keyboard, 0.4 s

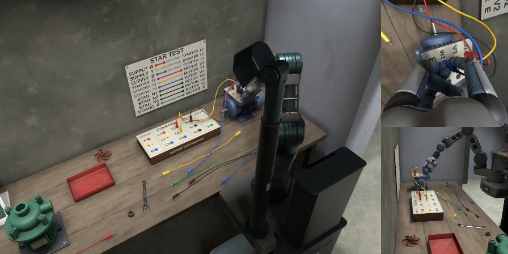R 222 1075 1440, -31 85 43, 47 -25 84, 0, tips 0 -9 158, 26 0 161, 0 -23 98, 6 0 141. Base. Camera 2006, -4 67 74, 100 7 0

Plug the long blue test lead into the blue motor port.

> f1 q3 thumb 0 -6 -2
